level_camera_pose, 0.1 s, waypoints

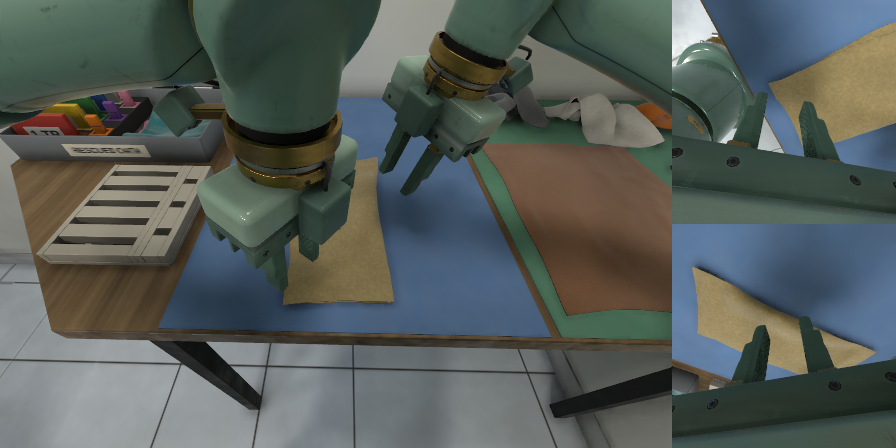R 82 229 286, -25 97 6, 58 20 -79, 32. L -42 232 154, -7 100 -2, 61 6 79, 35. Base. Head 0 49. Camera 299, 0 75 66, 100 0 0
R521557322475597506558520421032 L490558288493600498561506579035 B500500500 E500500

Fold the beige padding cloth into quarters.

R521559317478597505547515413036 L488559288496600499550502587035 E500498
